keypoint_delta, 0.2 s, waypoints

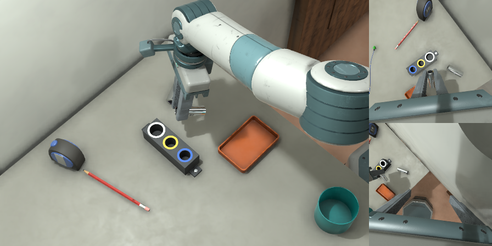R 20 952 944, 0 100 0, 12 0 99, 128. L -49 1117 660, -15 98 -11, -29 6 95, 21. Camera 2012, -3 87 49, 100 4 0

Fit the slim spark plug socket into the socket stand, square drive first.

R500500500500500500500500500 L515484498460484457450486498
